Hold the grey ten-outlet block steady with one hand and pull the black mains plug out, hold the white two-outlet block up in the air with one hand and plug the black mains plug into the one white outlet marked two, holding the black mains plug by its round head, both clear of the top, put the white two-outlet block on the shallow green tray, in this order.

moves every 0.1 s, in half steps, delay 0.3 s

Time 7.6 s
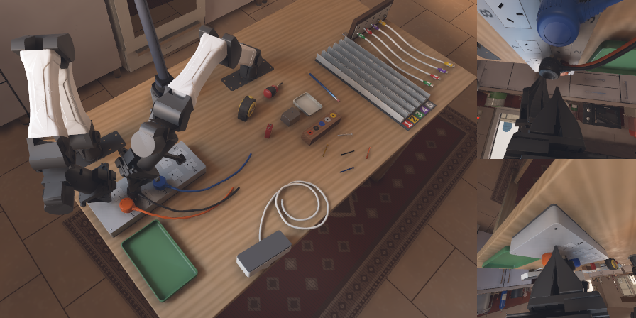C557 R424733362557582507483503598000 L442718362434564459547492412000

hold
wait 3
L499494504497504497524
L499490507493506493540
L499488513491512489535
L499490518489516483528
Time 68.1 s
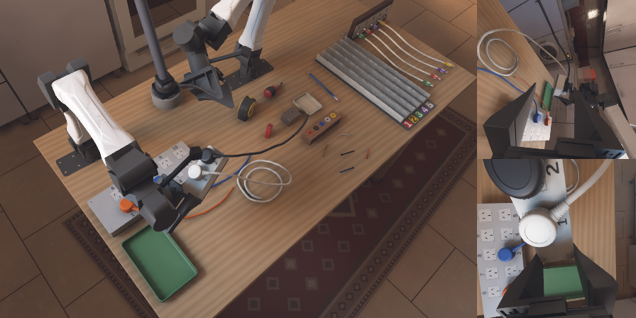C557 R482707352545589512575470441055 L503684411528526407456418464071

R452526418443420523500
R456530425448418527500
R462534431451416530500
R464536434455416534500
R464538434459416538500
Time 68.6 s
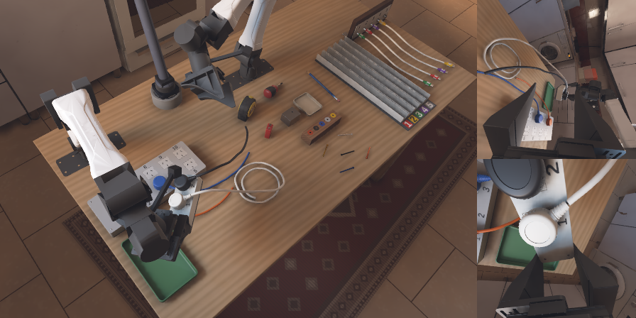C557 R476710332538592494592462488055 L503685411528526408456418463071

R466542438465422538500
R469548446475430540500
R470552459487446535500
R477556472497460531500
R482548484504474524500
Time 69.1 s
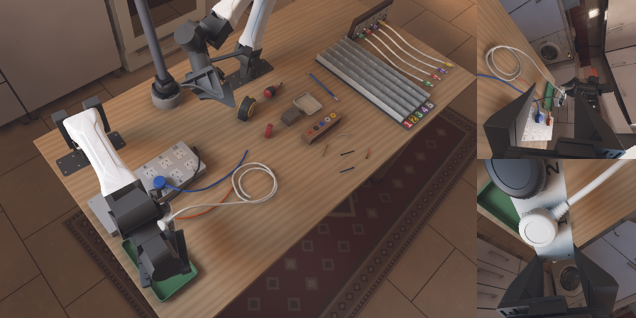C557 R472716318526595482591482537055 L503685411528526408455418463071

R484538496510484518500
R486524503
hold
R487506510
hold
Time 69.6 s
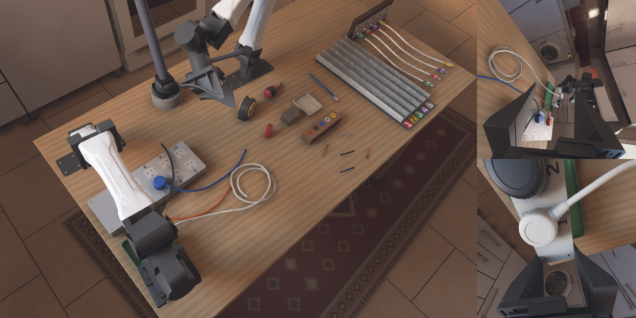C557 R471725312517597484584495554055 L503685411528526408455418463071

R492502506503496506500
hold
hold
hold
R490506507
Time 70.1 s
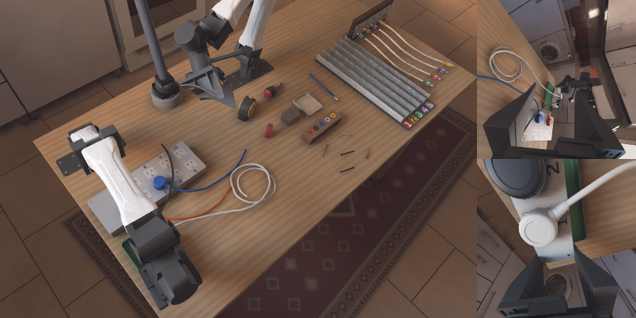C557 R470726313515598485583495555055 L503685411528526408455418463071

R492514506504498507500
R493528507507500510500
R494538506509500511500
R497544506
R496544504
R496542504
